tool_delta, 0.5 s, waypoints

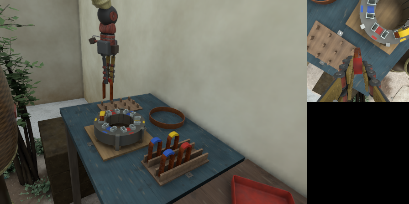R -188 300 855, 0 100 0, -32 0 -95, 17. Base. Camera 509, 4 42 91, 99 -10 0

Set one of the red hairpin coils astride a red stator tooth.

R537538500500500448491
